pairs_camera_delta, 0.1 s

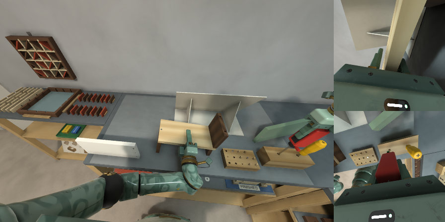R 528 94 451, -1 69 72, 100 7 -6, 42. L 103 120 607, 5 -72 69, -16 68 72, 36. Base. Head 5 46. Camera 626, 0 -70 -72

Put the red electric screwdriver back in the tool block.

R: position x=+1 y=+0 z=+0 grip=-10 | L: position x=+0 y=+0 z=+0 | base forward=+0 left=+0 turn_left=+0.0
